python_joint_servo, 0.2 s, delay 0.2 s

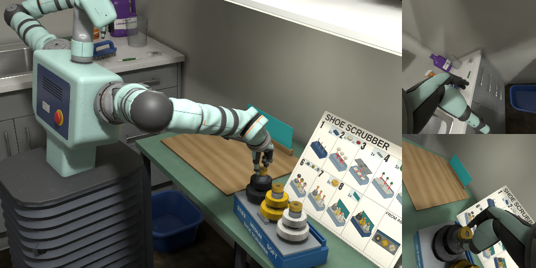R joints 88 137 -102 122 125 -40 -12, 327 -498 172, -1 -1 -100, 98 21 -1, 13, tips 12 21 104, 12 57 105, 6 37 57. L joints 112 120 -78 126 119 -110 103, 380 451 343, 0 0 -100, -76 -65 0, 81, tips 13 10 103, 18 -89 104, 3 -90 105. Torso joints 219. Base. Camera -543 -1285 862, 57 69 -45, 78 -63 2
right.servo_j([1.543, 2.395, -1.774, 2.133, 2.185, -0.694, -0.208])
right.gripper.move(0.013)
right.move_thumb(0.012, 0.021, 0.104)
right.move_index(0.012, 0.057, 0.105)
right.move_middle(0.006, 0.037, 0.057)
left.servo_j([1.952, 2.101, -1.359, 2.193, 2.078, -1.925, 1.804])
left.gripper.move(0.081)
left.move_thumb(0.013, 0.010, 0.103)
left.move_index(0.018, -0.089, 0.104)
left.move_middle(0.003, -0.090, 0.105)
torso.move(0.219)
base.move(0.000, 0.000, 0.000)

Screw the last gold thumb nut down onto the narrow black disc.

right.servo_j([1.287, 2.407, -1.562, 2.320, 1.465, -0.656, 0.970])
right.gripper.move(0.000)
right.move_thumb(0.015, 0.048, 0.094)
right.move_index(0.017, 0.030, 0.094)
right.move_middle(0.006, 0.037, 0.054)
left.servo_j([1.954, 2.104, -1.358, 2.194, 2.080, -1.926, 1.803])
